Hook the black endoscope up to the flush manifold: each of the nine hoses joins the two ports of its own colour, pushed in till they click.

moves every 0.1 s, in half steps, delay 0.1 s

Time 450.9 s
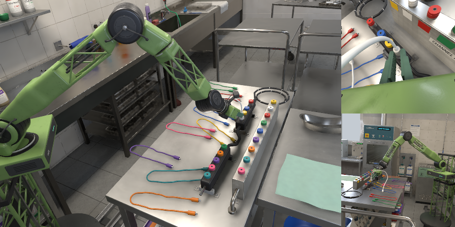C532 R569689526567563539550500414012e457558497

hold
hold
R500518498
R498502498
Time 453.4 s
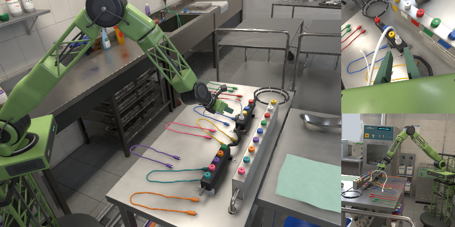C532 R552672516566564538550500413029e445540492

R419420454498498500500
R428426467496492498500
R447436491489484495500
R470448521479472490500
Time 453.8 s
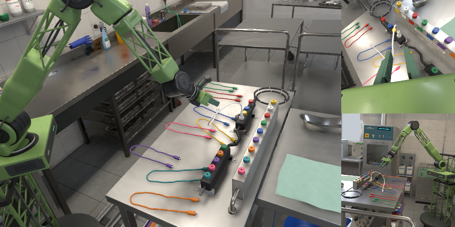C532 R535656508566564539553497415029e429522486

R496460557470460483500
R514470579463450478500
R523476590459446476500
R524476594457444474500
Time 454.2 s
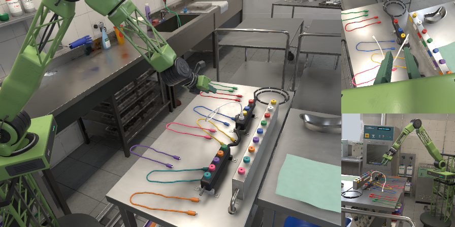C532 R535648521562565544574471440029e423517490

R526474594459444472500
R528476594459446470500
R526474594460446468500
R524476592460446468500
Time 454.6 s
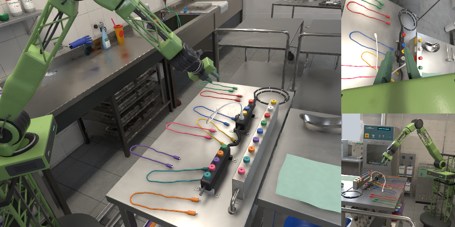C532 R541642541557568547580442487029e423518501

R525486584460446468500
R522502574461446470500
R514522557461446474500
R508542541463444476500
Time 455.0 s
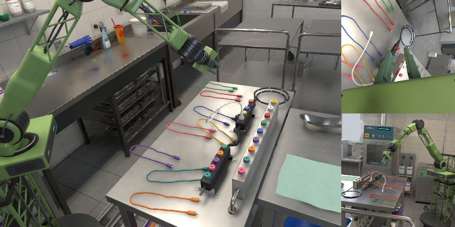C532 R545641559552570549560429537029e425521510

R503558528464440480500
R500570522464438482500
R500572518466438481500
R500572518468438481500
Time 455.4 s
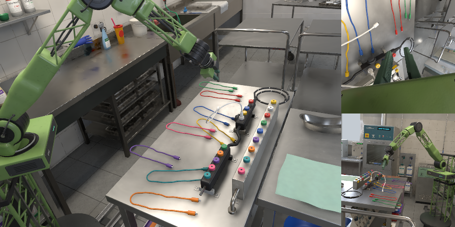C532 R546654565541576550523438575029e433529515

R498572518468438481500
R500570518468436481500
R498570518468434481500
R500570518470434483500
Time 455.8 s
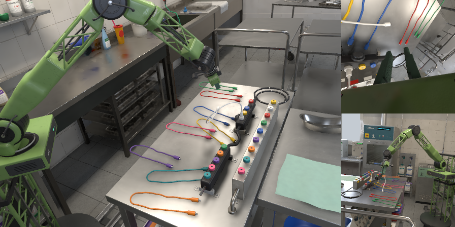C532 R546669569529583547474459588029e441540519

R500570518472434483500
R500572518472434485500
R500572516472432485500
R502568516472434485500
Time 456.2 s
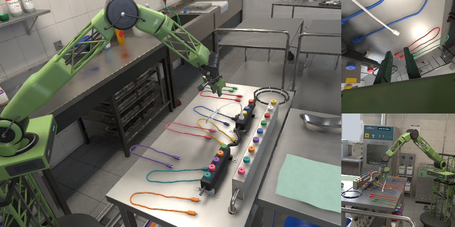C532 R546685573517590540430483569029e449552524

R499562514477442488500
R499550512481452492500
R501532506487466493500
R500518504491482495500
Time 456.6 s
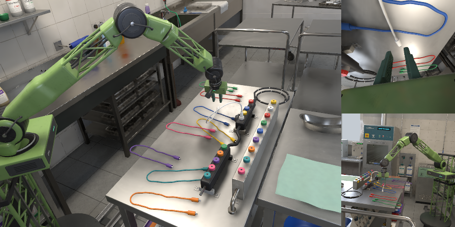C532 R546697575510595530407498536029e454563531

R498506502496492498500
R500502502
hold
hold
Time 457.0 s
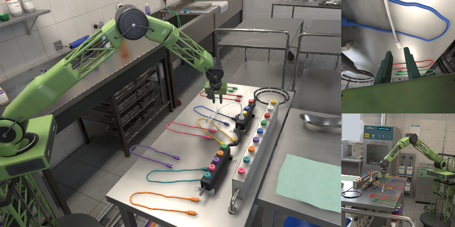C532 R546699576509595528405500531029e455565532

R498506502506498499500
R498514504512494499500
R500526504518490496500
R503532506521488494500
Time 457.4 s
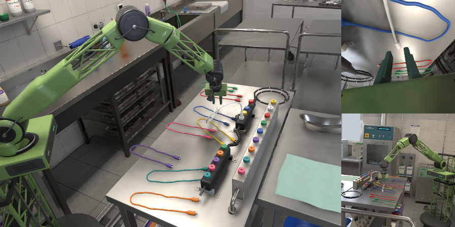C532 R546701576509594534404499528029e456566531

R505538510515490494500
R504540516510494497500
R502534518
R503524512
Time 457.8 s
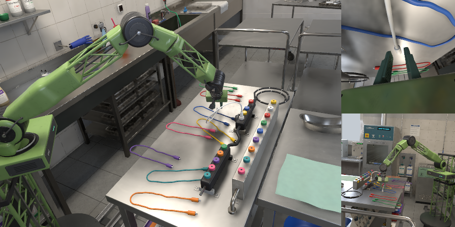C532 R547709579510589544402500521029e459572529

R503512506
hold
hold
R500500500500500500472
hold
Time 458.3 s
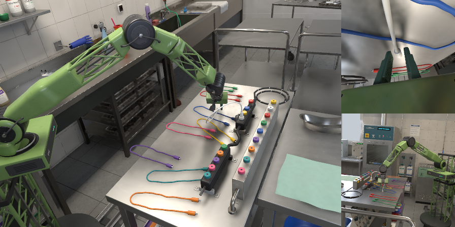C532 R547711580510589544402500522029e461575530

hold
hold
hold
hold
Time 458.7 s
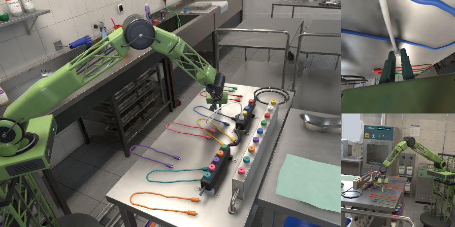C532 R547711580510589544402500521014e461575530

hold
hold
R500490500
R500478498
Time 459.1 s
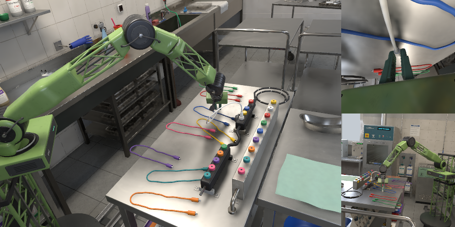C532 R547711580510589544402500522014e461575530

R505458491496496496500
R516444484489490491500
R531430473478480482500
R546422463469472475500
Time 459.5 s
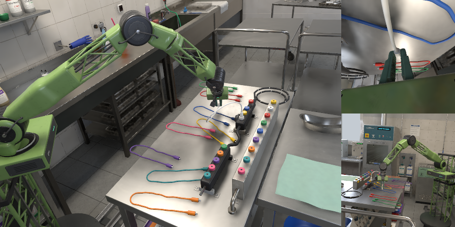C532 R548705579510590542402502519014e458569529

R558418456463468470500
R565422453458466468500
R569422451454466467500
R569422451454466465500
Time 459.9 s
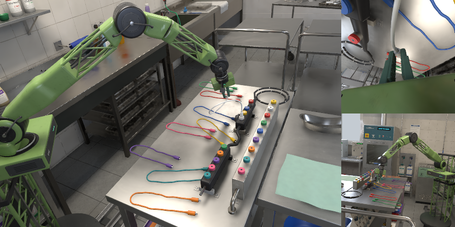C532 R558688571521595524403523495014e453561530

R569428449452468469500
R571436444449470475500
R574460436444478486500
R575478426439486492500
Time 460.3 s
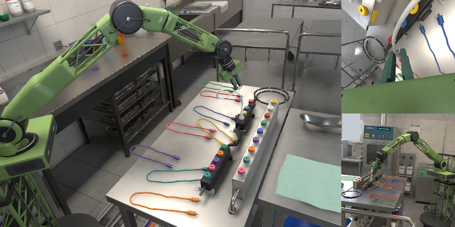C532 R575670558541591496417536458013e451558531

R576492420435496495500
R574498416433506495500
R570504420437512493500
R561510429445514490500
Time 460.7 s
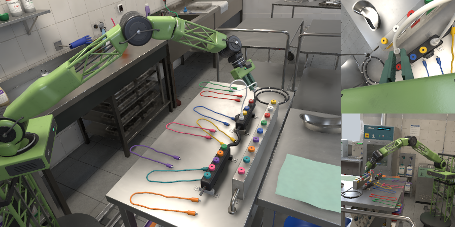C532 R591667541544579458420515442013e459575535

R552512436451514489500
R541518449463512490500
R530530461475510491500
R515526474485506493500
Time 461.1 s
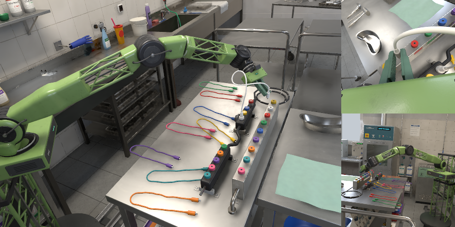C532 R602669528543557430415501448013e468602539

R509518487
R502510496
hold
hold
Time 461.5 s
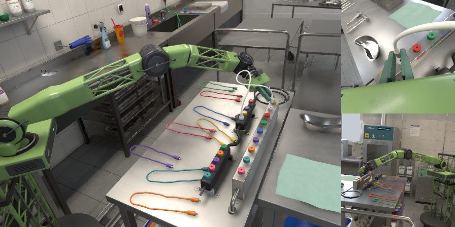C532 R604673524543551426413500450013e471610538

hold
hold
R500508504502500500500
R501516506504500500500
R500518504
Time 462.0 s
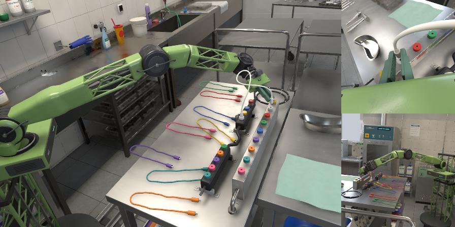C532 R604674524543552426414500450013e471610538

R500516502
R500520500
R500524500
R500526500
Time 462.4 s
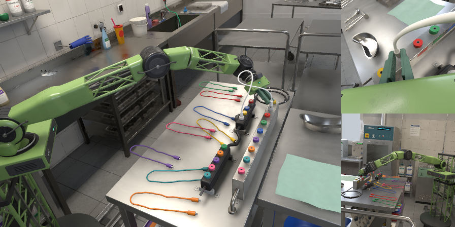C532 R604678525543553427414501450013e471613539

R500534500
R502546500
R502554500
R502554500505500506500
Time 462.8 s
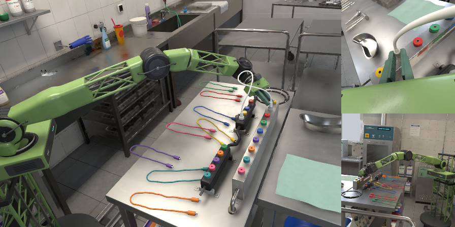C532 R604680525544550426413501450014e471615539

R502546500
hold
hold
R500522500
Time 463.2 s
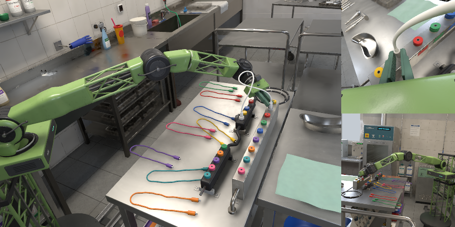C532 R604680525544550425413501450013e471616539

R500504500
R498498500
hold
hold
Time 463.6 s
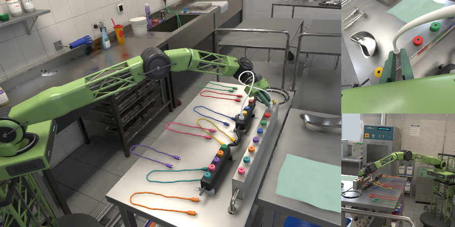C532 R604681525543553426413501450013e471614539

R500500500500500500500
hold
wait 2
R500500500500500500515
hold
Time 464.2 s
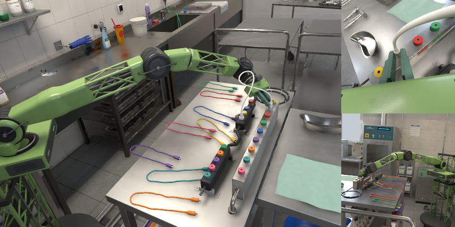C532 R604681525543553427413501450014e471614539

hold
hold
R498498504
R493492511
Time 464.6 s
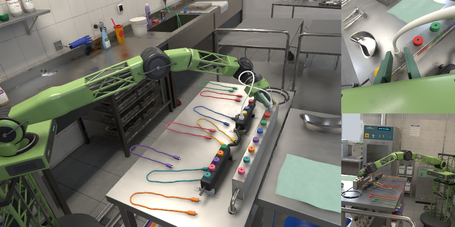C532 R604680525543553427413501450029e471614539

R486482522
R476470539
R466460558
R456446575500500502500
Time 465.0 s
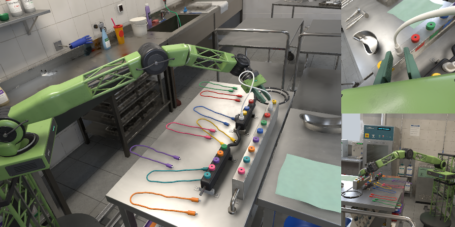C532 R601676531543553427413501450029e469609542

R448446580504500502500
R441456574510500501500
R432478561522502502500
R422508542539504504500
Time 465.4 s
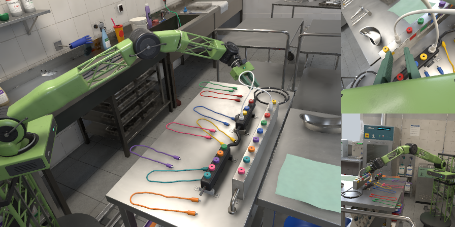C532 R589666547543556430414503450029e462594550

R412534525555510502500
R407550512564518499500
R404558508570526499500
R402560506572534496500
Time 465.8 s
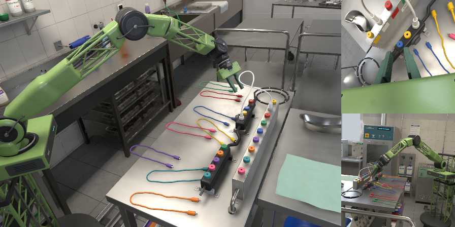C532 R572672553539577450411519459029e452569546

R404558504572542494500
R407554498568548495500
R418548488564552495500
R431540471560556494500
